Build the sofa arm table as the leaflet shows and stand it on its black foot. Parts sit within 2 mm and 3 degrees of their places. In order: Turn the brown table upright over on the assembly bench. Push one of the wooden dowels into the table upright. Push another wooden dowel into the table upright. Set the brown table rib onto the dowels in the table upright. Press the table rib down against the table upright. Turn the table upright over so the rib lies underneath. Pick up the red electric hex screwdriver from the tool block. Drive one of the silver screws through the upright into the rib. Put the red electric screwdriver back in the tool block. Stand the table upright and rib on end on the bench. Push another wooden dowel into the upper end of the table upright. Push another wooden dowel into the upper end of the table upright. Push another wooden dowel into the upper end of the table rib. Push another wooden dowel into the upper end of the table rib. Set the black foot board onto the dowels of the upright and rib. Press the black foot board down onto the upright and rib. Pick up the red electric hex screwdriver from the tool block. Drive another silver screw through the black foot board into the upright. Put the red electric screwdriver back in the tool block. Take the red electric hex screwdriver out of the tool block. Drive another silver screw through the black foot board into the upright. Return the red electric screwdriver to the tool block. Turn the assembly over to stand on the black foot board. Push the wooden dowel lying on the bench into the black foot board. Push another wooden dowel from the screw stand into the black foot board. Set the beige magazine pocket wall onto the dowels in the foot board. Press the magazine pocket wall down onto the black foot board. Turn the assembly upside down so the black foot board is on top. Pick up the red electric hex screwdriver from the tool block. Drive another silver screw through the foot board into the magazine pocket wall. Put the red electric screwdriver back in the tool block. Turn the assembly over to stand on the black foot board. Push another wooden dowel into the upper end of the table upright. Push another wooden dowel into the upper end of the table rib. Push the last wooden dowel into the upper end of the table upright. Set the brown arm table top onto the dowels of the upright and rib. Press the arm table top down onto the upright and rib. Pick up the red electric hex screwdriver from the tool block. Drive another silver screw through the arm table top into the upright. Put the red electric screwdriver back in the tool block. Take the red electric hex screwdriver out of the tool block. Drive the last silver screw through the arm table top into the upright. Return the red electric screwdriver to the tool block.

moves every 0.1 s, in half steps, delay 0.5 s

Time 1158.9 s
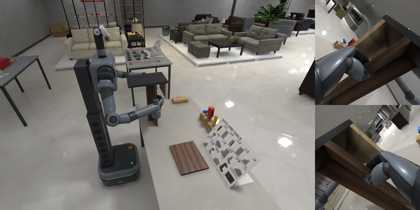C533 R491682565447500585585500553013t517535623i525564624m506564624r486563621e420667467 L482681608494500400400500506014t517466623i525436624m506435624r486436621e374664663

R531450501495498526500 L521452508493504525500
R537468502492498533500 L529468508491506533500
R539490503492498535500 L533492509489506537500
R540502505493498538500 L534504512487506538500
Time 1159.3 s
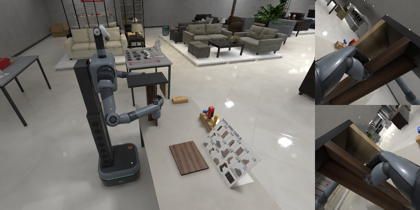C533 R492681565447500585585501553013t515535623i525564624m506564624r486564621e421666466 L482681608495500400400499505013t515465623i525436624m506435625r486435621e373662664

R538504505494498536500t512544474i498476489r501491497 L532506511488506536500t509457473m500517493r501507498
R534506504492498535500 L528506510489506537500
R532504503494498536500 L527506508489506537500
R531504501494498536500 L525506507490506535500e549480512
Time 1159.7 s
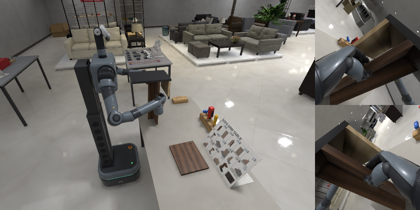C533 R497675567448495585584517552013t514534623i525562624m506564624r486565621e428662463 L487675609497495400401483504014t514465623i525437624m506434625r486434621e377658670

R530504503494498536500 L525506507490506535500
R532504503493498538500t509544473i498474488r501493498 L526506510488504536500
R529504502493498538500 L524506509488504536500
R525504501494500536500 L521506508488504536500
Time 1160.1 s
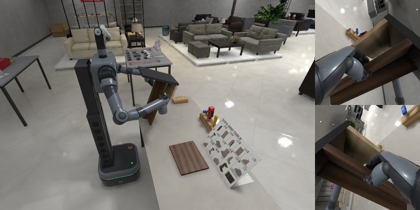C533 R505679569450487586575544550013t514534623i525563624m506564624r486565621e437659463 L495679611499487401410457507014t514465622i525436624m506433625r486433621e385654673

R523502500496500536500 L517504507488504534500
R521502500496500536500 L515504504488504534500
R518502501496500536500 L513504506488504534500
R516502501496500536500 L511506505488504534500
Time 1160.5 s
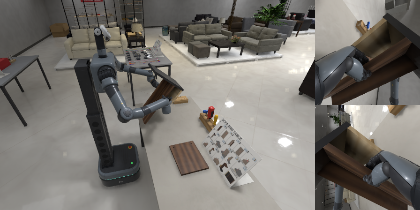C533 R513684570456479587557568545013t515535623i525563624m506565624r486565621e447655467 L502684613505479402428432511014t514464622i525435624m506433625r486433621e396651675

R515500500496500536500 L509504505488504534500
R511500499498500537500e529488517 L507504504488504536500
R509500498498500537500 L503504503488504536500
R507500498496502536500 L500504500488502534500e529490494
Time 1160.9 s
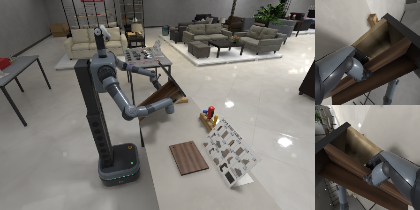C533 R517688571462475589536585539013t515535623i525564624m506565624r486565621e453653470 L507687614511474404449416517013t514464622i525435624m506433625r486433621e403649674

R503498497498502537500 L498504501488502534500
R499498498498500535500 L496502501486502533500
R497500497498502535500 L494502500486502533500t508459475
R495500496498502537500 L490502499488500534500
